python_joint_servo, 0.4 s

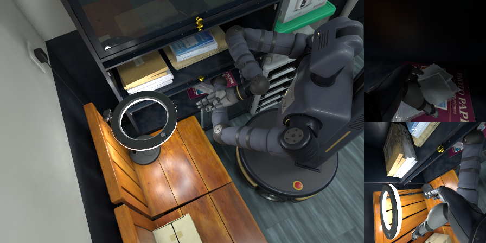R joints 92 -1 -79 121 38 -104 -145, 430 162 740, 63 77 -12, 48 -50 -72, 96, tips 15 -12 123, 21 106 124, 4 106 125, -13 107 122, -28 104 102. L joints 54 -5 -85 70 24 -41 84, 512 -261 389, -9 -53 -84, -96 28 -7, 71, tips 15 11 123, 15 -105 124, 7 -44 75, -10 -40 66, -21 -39 60. Torso joints 265. Camera 263 646 1552, 24 -42 -87, -93 -35 -9
right.servo_j([1.610, -0.025, -1.379, 2.110, 0.671, -1.815, -2.528])
right.gripper.move(0.096)
right.move_thumb(0.015, -0.012, 0.123)
right.move_index(0.021, 0.106, 0.124)
right.move_middle(0.004, 0.106, 0.125)
right.move_ring(-0.013, 0.107, 0.122)
right.move_little(-0.028, 0.104, 0.102)
left.servo_j([0.951, -0.090, -1.483, 1.214, 0.416, -0.717, 1.461])
left.gripper.move(0.071)
left.move_thumb(0.015, 0.011, 0.123)
left.move_index(0.015, -0.105, 0.124)
left.move_middle(0.007, -0.044, 0.075)
left.move_ring(-0.010, -0.040, 0.066)
left.move_little(-0.021, -0.039, 0.060)
torso.move(0.265)

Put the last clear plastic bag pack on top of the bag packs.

left.servo_j([0.961, -0.082, -1.474, 1.243, 0.424, -0.742, 1.460])
left.move_thumb(0.015, 0.012, 0.123)
left.move_ring(-0.010, -0.041, 0.067)
